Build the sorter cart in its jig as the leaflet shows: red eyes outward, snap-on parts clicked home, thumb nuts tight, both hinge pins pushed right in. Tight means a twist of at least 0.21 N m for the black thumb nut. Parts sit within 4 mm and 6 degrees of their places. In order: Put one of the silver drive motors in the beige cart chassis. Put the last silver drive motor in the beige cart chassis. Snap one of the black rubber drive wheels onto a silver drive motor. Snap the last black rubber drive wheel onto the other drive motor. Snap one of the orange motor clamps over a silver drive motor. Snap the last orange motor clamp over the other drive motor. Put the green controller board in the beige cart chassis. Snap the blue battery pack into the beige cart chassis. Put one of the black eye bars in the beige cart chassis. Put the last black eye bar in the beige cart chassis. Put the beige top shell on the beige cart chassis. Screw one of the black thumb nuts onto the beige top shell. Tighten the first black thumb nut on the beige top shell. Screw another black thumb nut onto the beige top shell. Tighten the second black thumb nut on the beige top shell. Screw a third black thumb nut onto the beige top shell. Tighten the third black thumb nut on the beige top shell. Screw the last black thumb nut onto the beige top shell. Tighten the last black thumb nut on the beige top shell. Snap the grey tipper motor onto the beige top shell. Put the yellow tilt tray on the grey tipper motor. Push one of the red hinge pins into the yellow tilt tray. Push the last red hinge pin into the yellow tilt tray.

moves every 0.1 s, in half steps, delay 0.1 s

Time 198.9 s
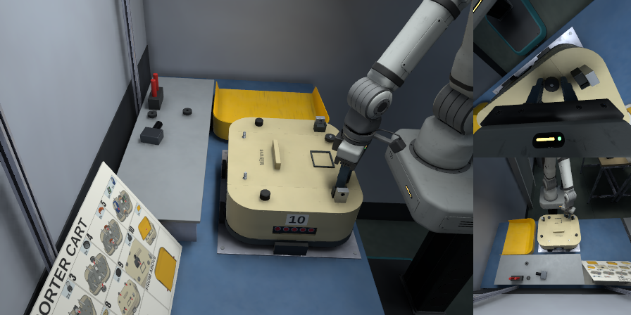C539 R573656425500600500458500409035e626525452

R500498500500376500500
R500498500500376500500
R500500500500376500500
R500500500502374501500
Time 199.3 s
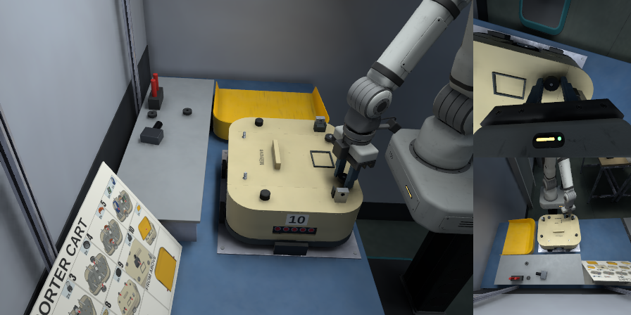C539 R573656425500600499544499410035e626525452

R500500500502374501500
R500500500500376500500
R500500500500376500500
R500500500500376500500
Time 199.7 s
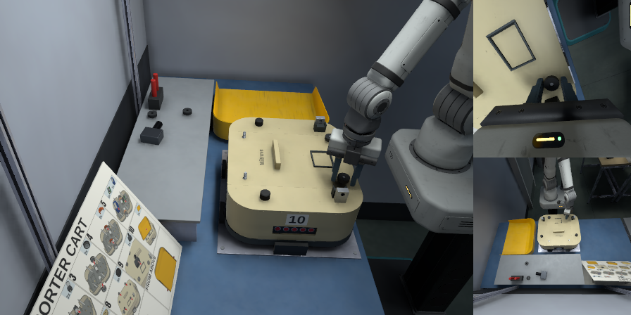C539 R573656425500600500598500479035e626525452

R500500500502376501500
R500500500502376501500
R500500500500376500500
R502500501500376500500
